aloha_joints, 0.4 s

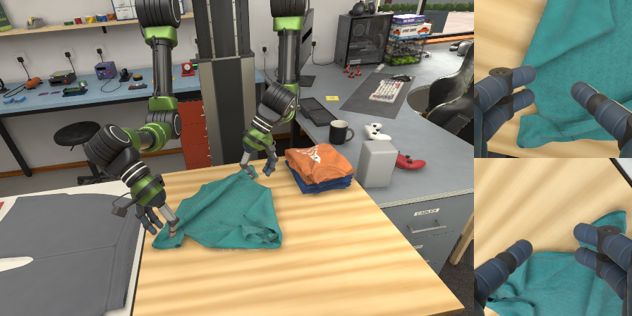R joints 13 23 92 42 -89 126, 642 -262 134, 9 11 -99, -64 -76 -14, 35, tips 0 -27 145, 12 26 146, -12 26 146. L joints -21 3 119 31 -95 133, 452 21 119, 5 1 -100, 22 -98 0, 30, tips 0 24 145, 12 -23 146, -12 -23 147. Torso joints 621. Base. Camera 1134 -121 632, -83 9 -55, 15 99 -7
[-0.368, 0.056, 2.082, 0.541, -1.654, 2.320, 0.24, 0.000, 0.024, 0.145, 0.012, -0.023, 0.146, -0.012, -0.023, 0.147, 0.234, 0.404, 1.613, 0.725, -1.553, 2.204, 0.28, 0.000, -0.027, 0.145, 0.012, 0.026, 0.146, -0.012, 0.026, 0.146, 0.621, 0.000, 0.000, 0.000]

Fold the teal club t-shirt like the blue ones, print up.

[-0.386, 0.145, 1.886, 0.541, -1.551, 2.307, 0.25, 0.000, 0.024, 0.146, 0.012, -0.023, 0.146, -0.012, -0.024, 0.147, 0.234, 0.404, 1.613, 0.726, -1.554, 2.204, 0.28, 0.000, -0.027, 0.145, 0.012, 0.026, 0.146, -0.012, 0.027, 0.146, 0.621, 0.000, 0.000, 0.000]
